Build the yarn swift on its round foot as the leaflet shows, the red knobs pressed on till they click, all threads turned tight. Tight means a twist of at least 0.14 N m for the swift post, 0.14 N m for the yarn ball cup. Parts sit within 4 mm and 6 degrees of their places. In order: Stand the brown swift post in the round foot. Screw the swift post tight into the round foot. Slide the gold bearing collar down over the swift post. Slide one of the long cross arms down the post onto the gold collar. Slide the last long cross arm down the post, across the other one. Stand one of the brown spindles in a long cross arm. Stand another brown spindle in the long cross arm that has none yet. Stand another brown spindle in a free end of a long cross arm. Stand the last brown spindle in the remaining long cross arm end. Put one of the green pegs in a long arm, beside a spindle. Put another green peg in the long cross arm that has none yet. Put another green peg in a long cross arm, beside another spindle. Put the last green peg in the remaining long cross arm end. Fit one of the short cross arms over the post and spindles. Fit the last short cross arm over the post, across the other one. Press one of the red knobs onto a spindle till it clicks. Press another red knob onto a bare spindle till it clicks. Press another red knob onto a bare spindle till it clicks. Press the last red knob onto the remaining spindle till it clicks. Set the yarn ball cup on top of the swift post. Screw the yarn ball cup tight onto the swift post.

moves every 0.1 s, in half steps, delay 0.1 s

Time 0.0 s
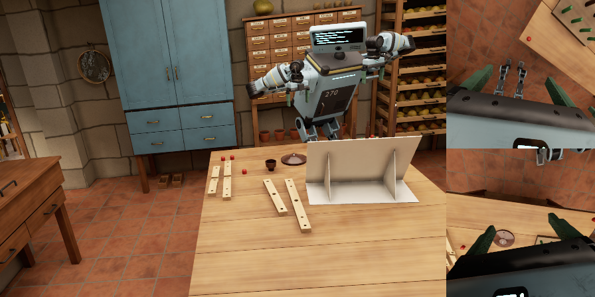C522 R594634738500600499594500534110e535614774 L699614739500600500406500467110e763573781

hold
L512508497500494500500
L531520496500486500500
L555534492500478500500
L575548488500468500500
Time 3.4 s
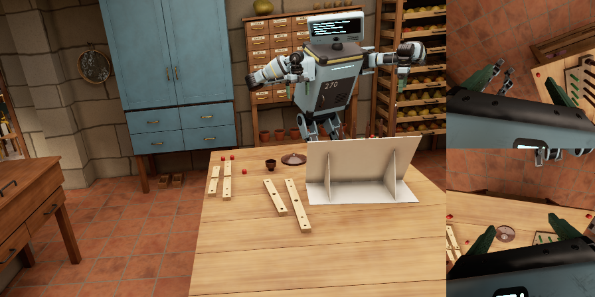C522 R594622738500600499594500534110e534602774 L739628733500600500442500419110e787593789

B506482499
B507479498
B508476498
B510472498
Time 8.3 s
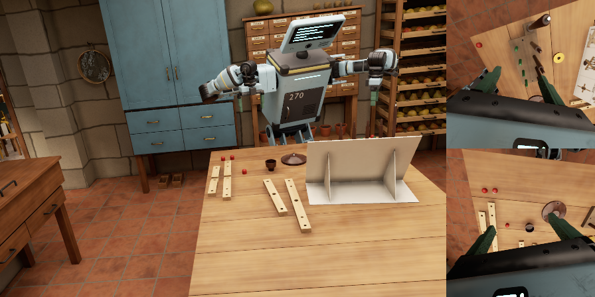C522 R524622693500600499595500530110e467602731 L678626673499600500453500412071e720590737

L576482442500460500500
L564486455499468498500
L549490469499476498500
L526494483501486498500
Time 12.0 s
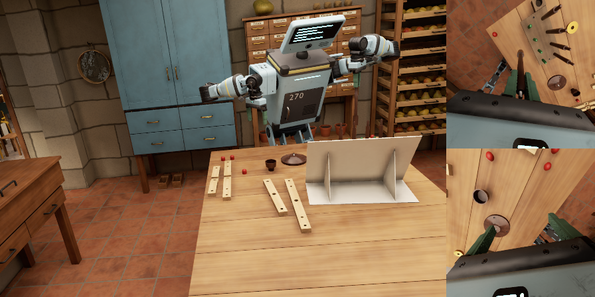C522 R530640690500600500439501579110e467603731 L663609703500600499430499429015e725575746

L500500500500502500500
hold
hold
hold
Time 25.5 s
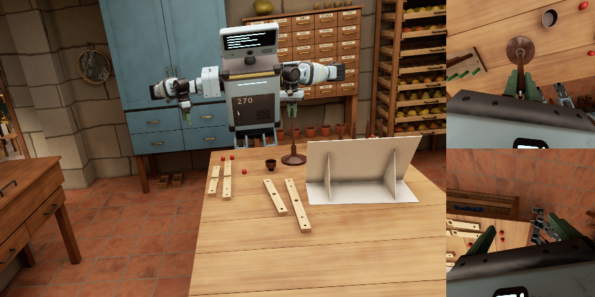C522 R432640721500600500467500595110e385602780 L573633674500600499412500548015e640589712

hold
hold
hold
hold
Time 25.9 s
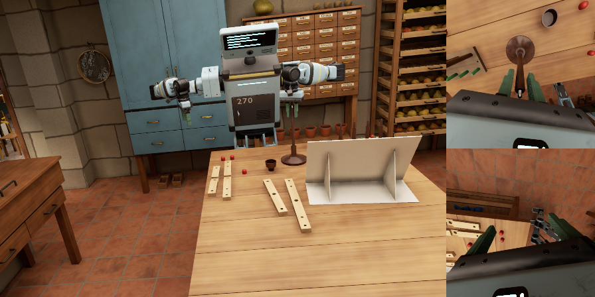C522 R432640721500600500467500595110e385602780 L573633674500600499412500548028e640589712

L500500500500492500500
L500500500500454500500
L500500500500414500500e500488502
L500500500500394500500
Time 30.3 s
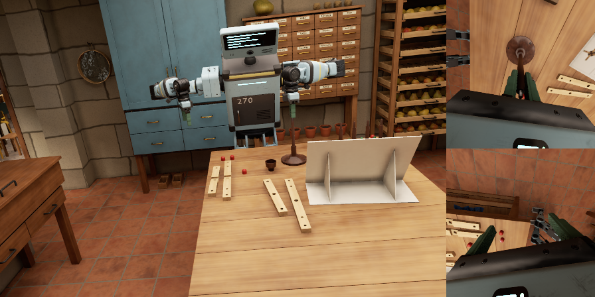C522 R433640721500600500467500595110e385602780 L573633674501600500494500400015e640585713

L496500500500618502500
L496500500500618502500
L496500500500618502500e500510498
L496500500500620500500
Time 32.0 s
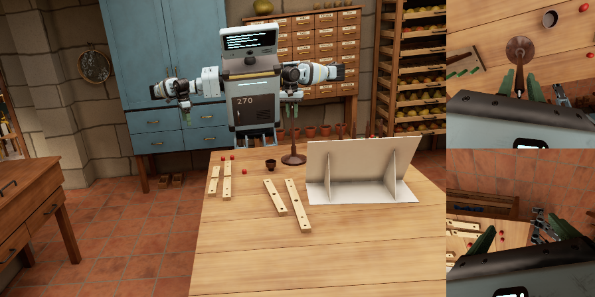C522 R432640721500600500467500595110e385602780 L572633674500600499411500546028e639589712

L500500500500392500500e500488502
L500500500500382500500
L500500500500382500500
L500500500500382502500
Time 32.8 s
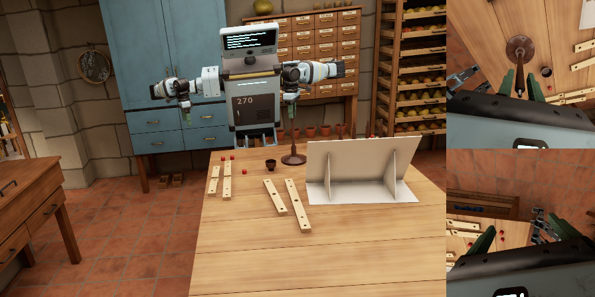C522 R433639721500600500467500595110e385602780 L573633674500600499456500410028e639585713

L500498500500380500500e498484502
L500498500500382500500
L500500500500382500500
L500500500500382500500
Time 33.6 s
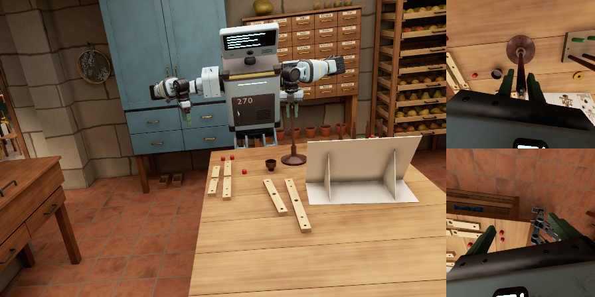C522 R433640721500600500467500595110e385603780 L573633674500600500597500476028e639581714

L500498500500382500500e498484504
L498500500500382500500
L498500500500382500500
L500502500502382500500e494484502
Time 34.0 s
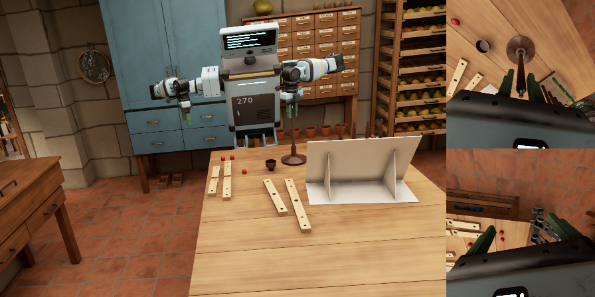C522 R433640721500600500467500595110e385602780 L573633674500600500580500560028e639578715

L500500500500408500472
L500498500500456500500
hold
hold
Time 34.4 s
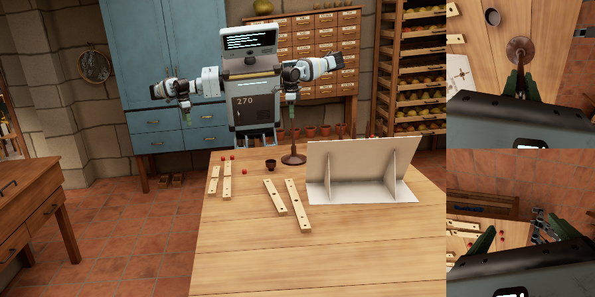C522 R432640721500600500467500595110e385602780 L572633675500600500528500596015e639575715

L500500498500528500500
L500500498500574500500
L502500498500606500500
L500500498500618500500e502510498
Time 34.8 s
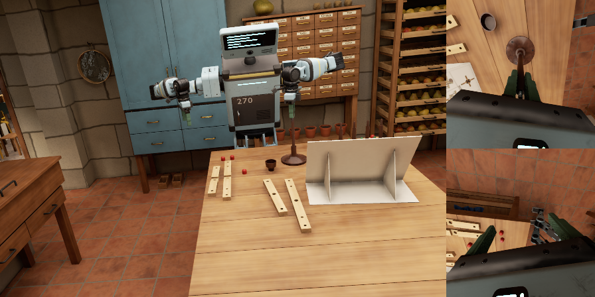C522 R433640721500600500467500595110e385602780 L573633675500600500551500586015e639577715

L500500498500622500500
L500500496500620500500
L500500496500620500500
L498500496500620500500e498508496
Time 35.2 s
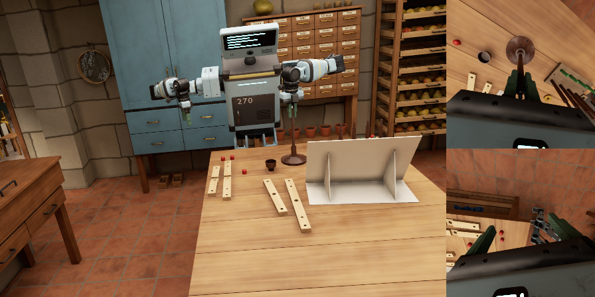C522 R433640722500600500467500595110e385603780 L573633675500600500599500516015e639580714

L498500496500620500500
L496500496500622500500
L496500496500620500500
L496500496500620502500e498510496
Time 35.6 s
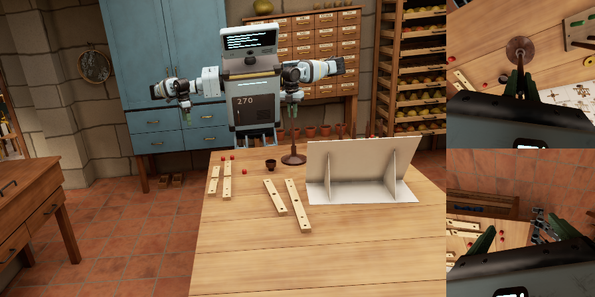C522 R433640721500600500467500595110e385602780 L573633675501600500574499433015e640582714

L494500496500622502500
L494500498500622502500
L494500498500620502500e500508498
L494500500500620502500
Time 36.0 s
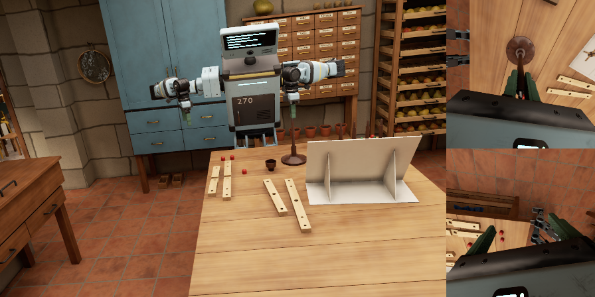C522 R433640721500600500467500595110e385603780 L573633674501600500494500400015e640585713

L494500500500620502500
L494500500500620502500
L494500502500622502500e500510498
L494500502500620500500
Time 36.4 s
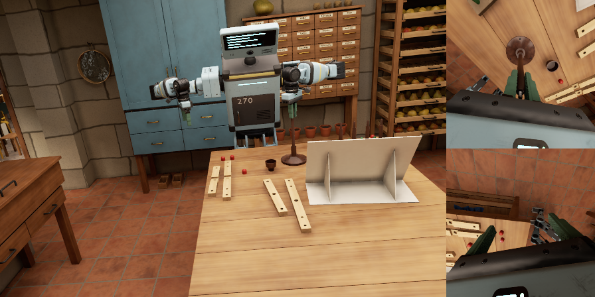C522 R433640721500600500467500595110e385602780 L573633674501600499419500441015e640587713

L496500502500622500500
L496500504502620500500e498504498
L498500504502594500500
L498500504502546500500
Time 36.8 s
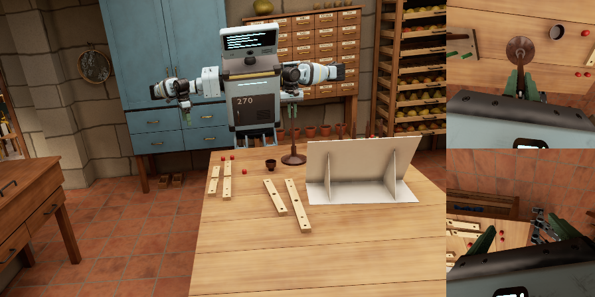C522 R433640721500600500467500595110e385602780 L573634674500600499404500526015e640589712

L498500502502514500500
hold
hold
L500500504502502500513
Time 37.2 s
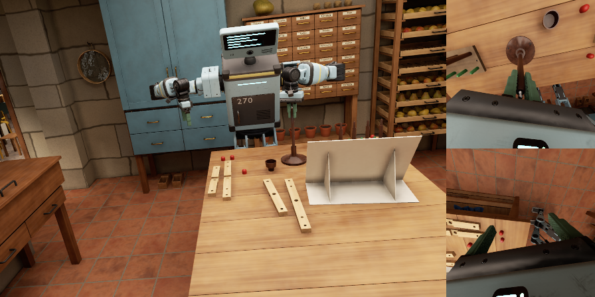C522 R433640721500600500467500595110e385602780 L573634674500600499411500545015e639589712

hold
L500500500500500500500
hold
L500500500500474500500
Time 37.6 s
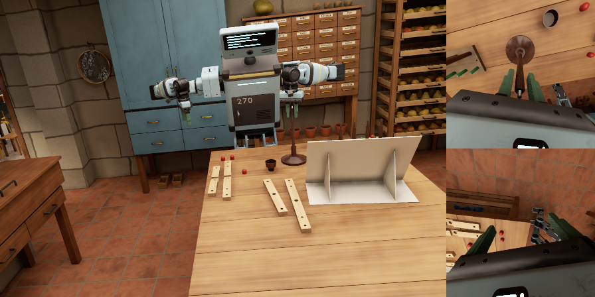C522 R432640721500600500467500595110e385602780 L573633674500600499411500546028e640589712

L500500500500426500500
L500500500500392500500
L500500500500384500500e500490502
L500500500500382500500
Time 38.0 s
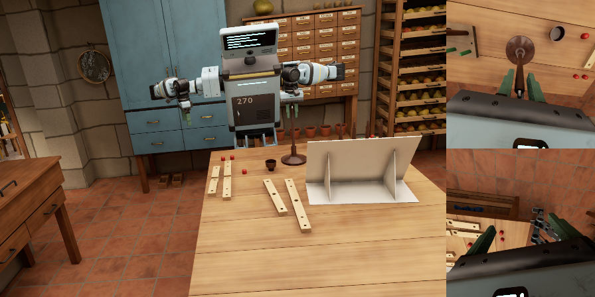C522 R432640721500600500467500595110e385602780 L573634674500600499400500500028e639589712

L500500500500382500500
L500500500500380500500e500488502
L500498500500382500500
L500500500500382500500
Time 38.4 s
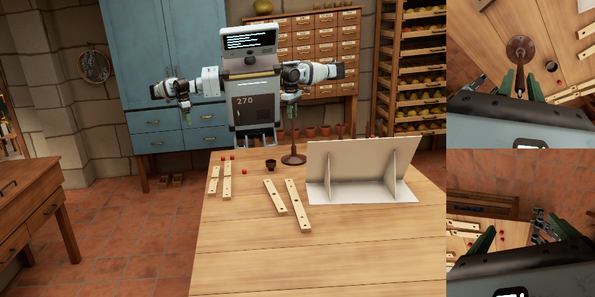C522 R432640721500600500467500595110e385602780 L573634674501600500437500422028e639586713

L500500500498382500500e502488504
L500500500500382500500
L500498500500382500500
L500500500500382500500e500484504
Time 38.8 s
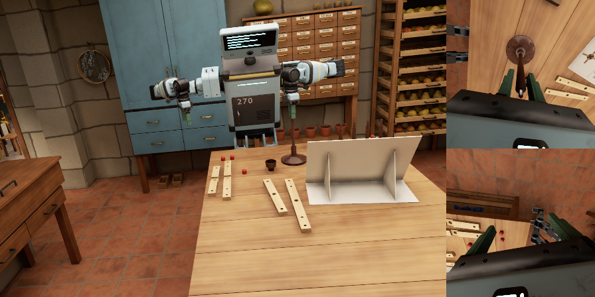C522 R432640721500600500467500595110e385603780 L573634674501600500521500402028e639584713

L500502500500382500500
L500498500500382500500
L500500500500382500500
L500500500500380500500
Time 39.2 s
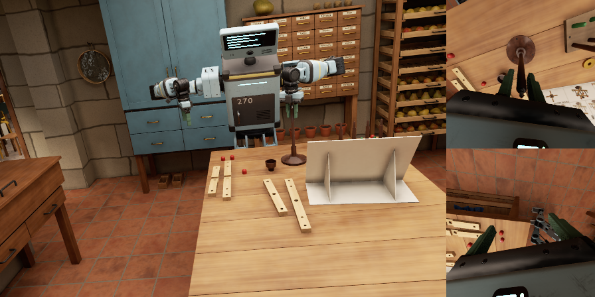C522 R432640721500600500467500595110e385603780 L573634674500600500589500455028e639582714

L500500500500382500500e500486504
L500500500500382500500
L500500500500382500500
L500502500500382500500e498486504
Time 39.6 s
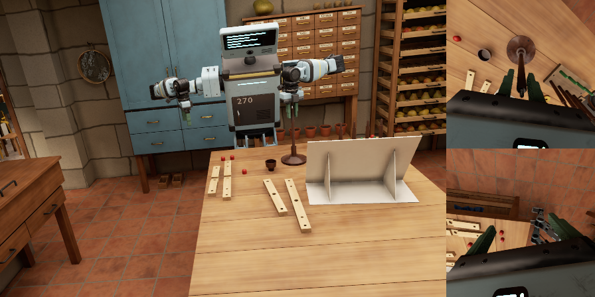C522 R433639721500600500467501595110e385602780 L573633674500600500591500542028e639579715

L498498500500382500500
L500498502500408500472
L500498500500456500500
hold
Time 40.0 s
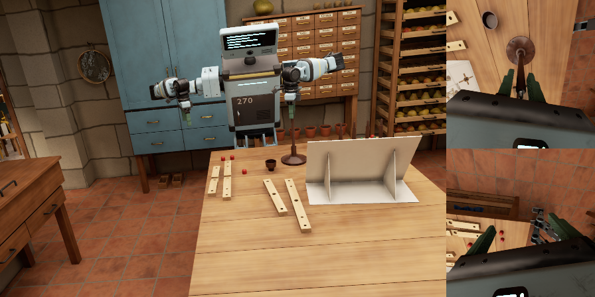C522 R432640721500600500467500595110e385602780 L573633674500600500532501595024e639576715

hold
L500502500500526500500
L500502500500574500500e498502498
L500502498500608500500
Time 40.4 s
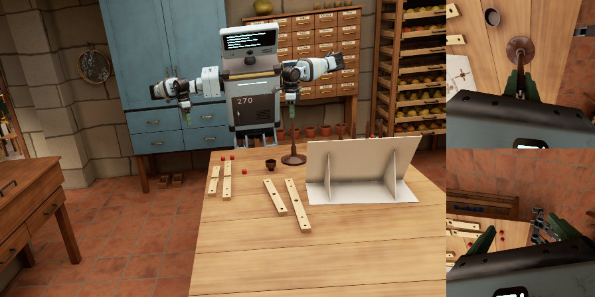C522 R432640721500600500467500595110e385602780 L573633675500600500535500594015e639577715

L500502498500618500500
L500502498500618500500
L500502498500618500500
L498502498500618500500e500510496
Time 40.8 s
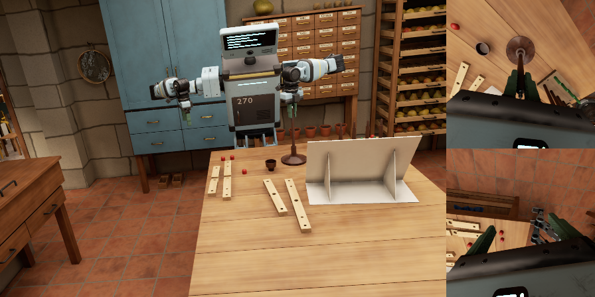C522 R433640722500600500467500595110e385602780 L573633675500600500593500537015e639579715

L498502496500618500500
L498502496500620500500
L498502496500620500500
L496502496500618500500e500508498
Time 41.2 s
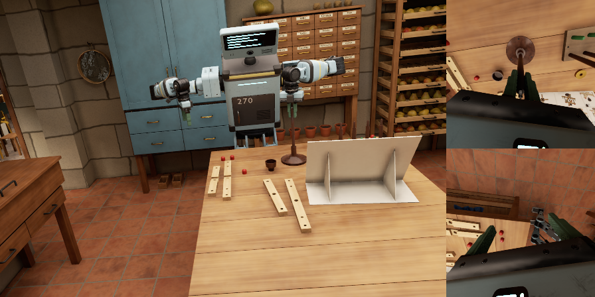C522 R433640722500600500467500595110e385603780 L573633675501600500587500450015e639582714

L496502498500618500500
L496502498500618502500
L496502498500620502500
L494502498500618502500e500508498
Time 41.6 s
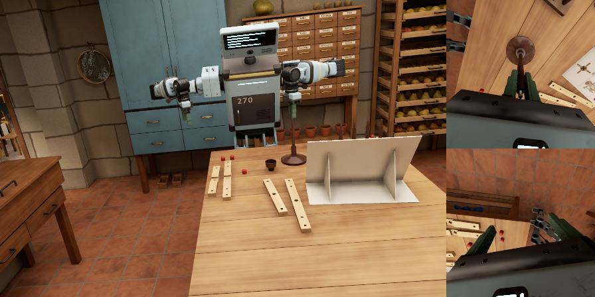C522 R433640721500600500467500595110e385602780 L573633674501600500516500401015e640585713

L494502500500618502500
L494502500500618502500
L496502500500620502500
L496502500500620502500e500510498
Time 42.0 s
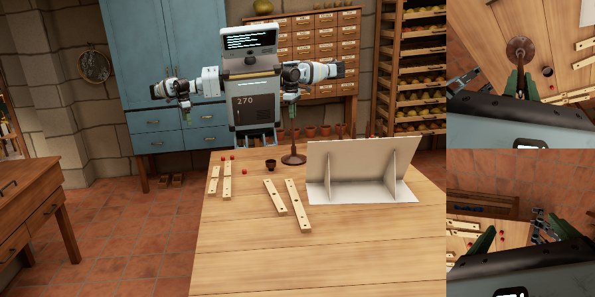C522 R433640721500600500467500595110e385602780 L573633674501600499434500425015e640587713

L496502502500618502500
L496502502500618500500
L496502502502620500500e502506500
L498502502502594500500
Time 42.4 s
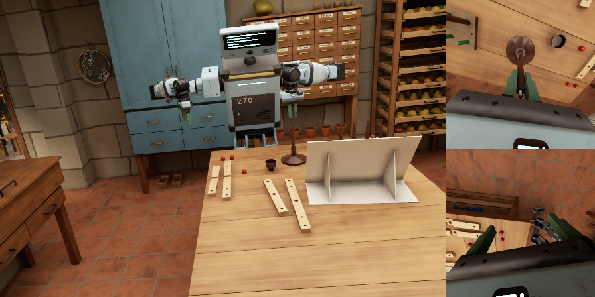C522 R433640721500600500467500595110e385602780 L573633674500600499400500505015e640589712

L498502502502544500500
hold
hold
L500502502500500500513
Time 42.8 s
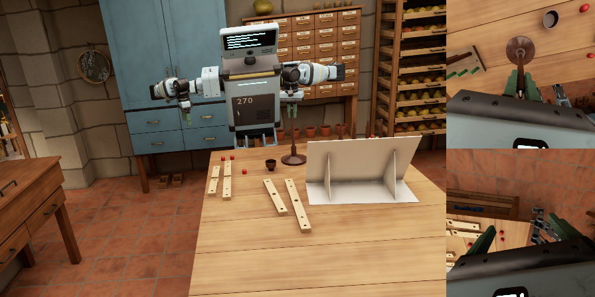C522 R433640721500600500467500595110e385602780 L573633674500600499411500545015e640589712

hold
hold
hold
L500500500502492500500
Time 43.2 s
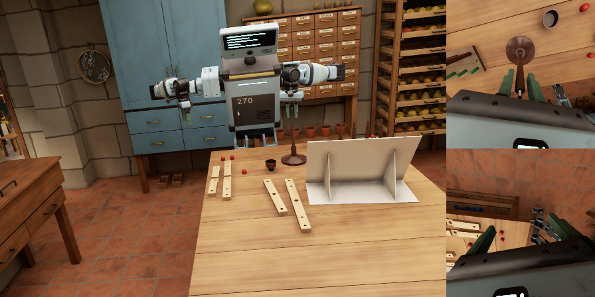C522 R432640721500600500467500595110e385602780 L573634674500600499411500546028e640589712

L500500500502452500500
L500500500500408500500
L500500500498388500500
L500500500500384500500e500488502
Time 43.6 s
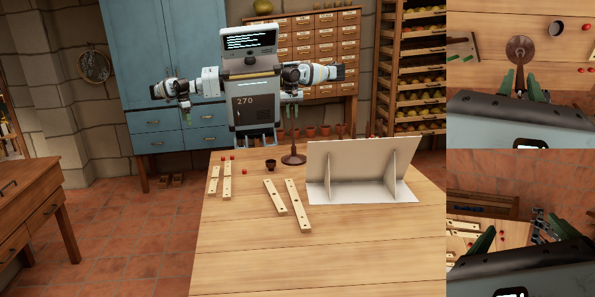C522 R432640721500600500467500595110e385602780 L573634674500600500401500512028e640589712

L500500500500384500500
L500500500500384500500
L500500500500384500500e502488504
L500500500500384500500
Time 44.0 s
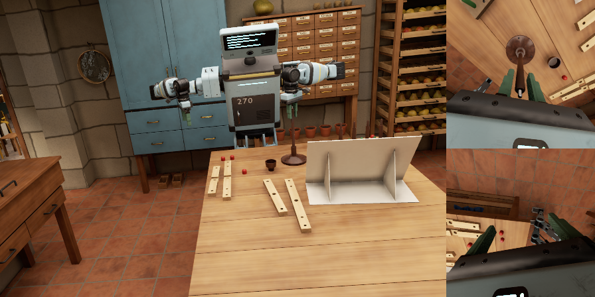C522 R432640721500600500467500595110e385603780 L573634674500600500427500431028e640587713

L500498500500384500500
L500500500500384500500
L500500500500384500500e498486502
L500500500500384500500
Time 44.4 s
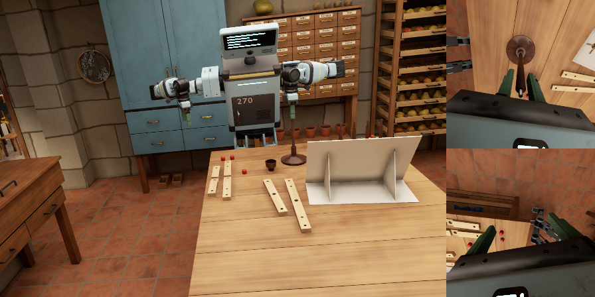C522 R432640721500600500467500595110e385602780 L573634674501600500506500400028e639585713

L500498500498384500500
L500502500500384500500
L500500500500384500500e498486502
L498500500500384500500
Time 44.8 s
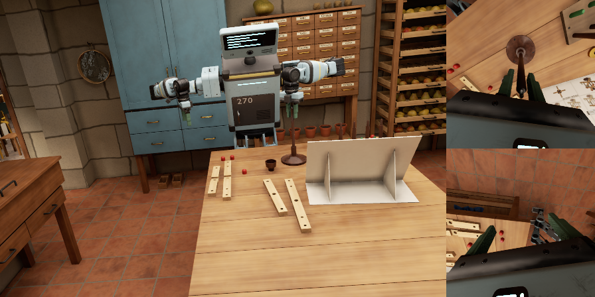C522 R432640721500600500467500595110e385602780 L573634674500600500581500441028e639583714

L500500500500384500500
L500500500500384500500e498488502
L500500500500384500500
L500498500500392500472
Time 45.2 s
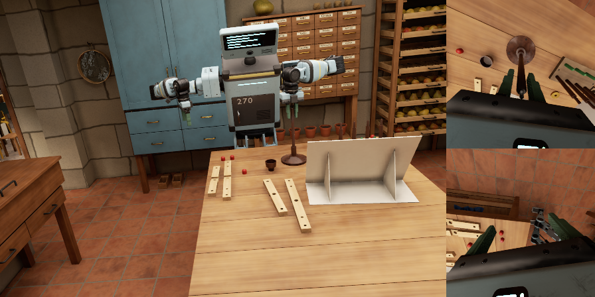C522 R432640721500600500467500595110e385602780 L573634674500600500597500524028e639580714

L500502500500432500500e498486504
L500500500500476500500
L498500498
L498500498500508500500
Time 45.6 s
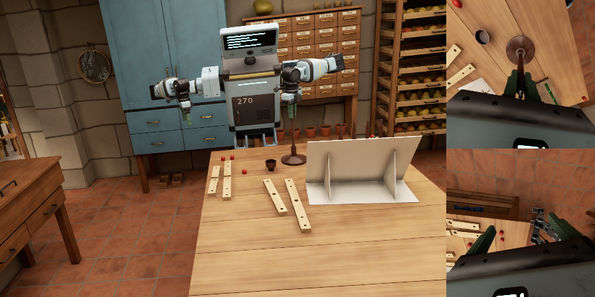C522 R433640721500600500467500595110e385602780 L573634675500600500572500569015e639578715

L498500498500548500500
L498500498500594500500
L498500498500614500500
L498500498500618500500
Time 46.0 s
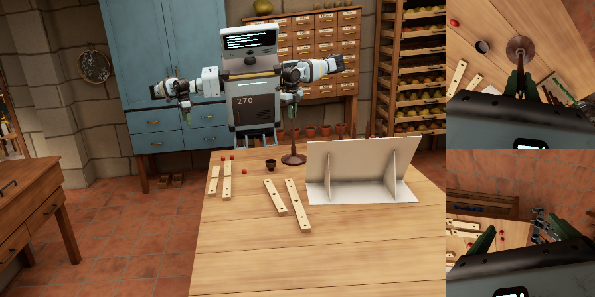C522 R433640721500600500467500595110e385602780 L573634675500600500591500540015e639579715

L498500498500618500500e502510498
L498500498500620500500
L498500498500618500500
L498500498500618500500e498510496
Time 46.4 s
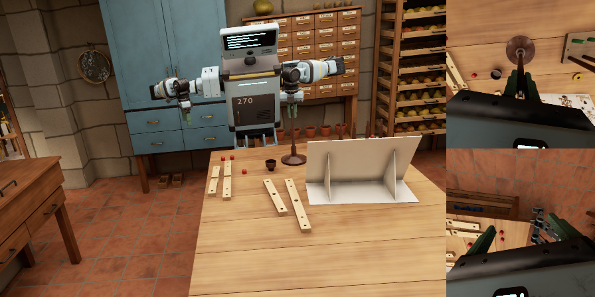C522 R433640721500600500467500595110e385603780 L573634675501600500590500456015e639582714

L498500498500618500500
L496500498500620500500
L496500498500618500500e500508498
L496500498500618500500
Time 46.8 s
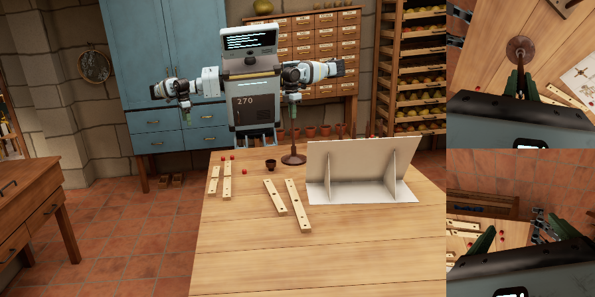C522 R433640721500600500467500595110e385603780 L573634674501600500524500403015e640585713

L496500500500620500500
L496500500500620500500
L496500500500618500500e502506500
L496500500500618500500
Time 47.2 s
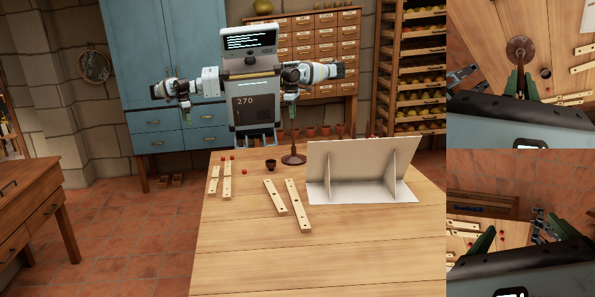C522 R433640721500600500467500595110e385602780 L573634674501600499441500420015e640587713

L496500500500620500500
L498500500500620500500
L498500500500620500500e502508500
L498500498500612500500
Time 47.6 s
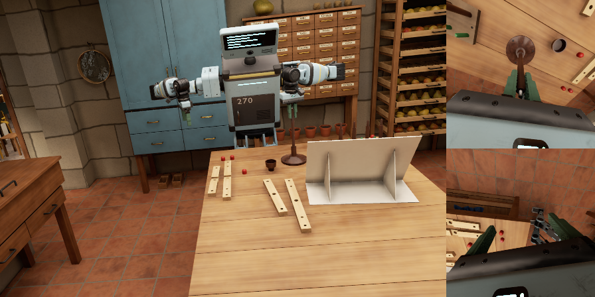C522 R433640721500600500467500595110e385602780 L573634674500600499400500494015e640589712

L498500500500572500500
hold
L498500500500506500500
hold
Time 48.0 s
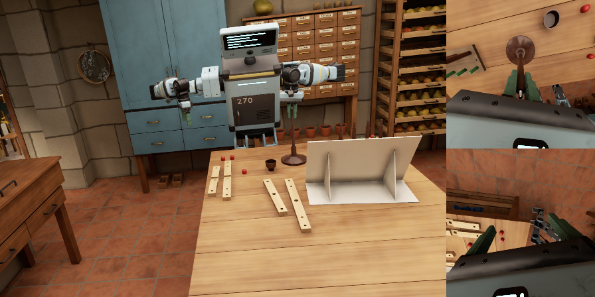C522 R433640721500600500467500595110e385602780 L573634674500600499410500544015e640590712

hold
L498500500500502500517
hold
hold
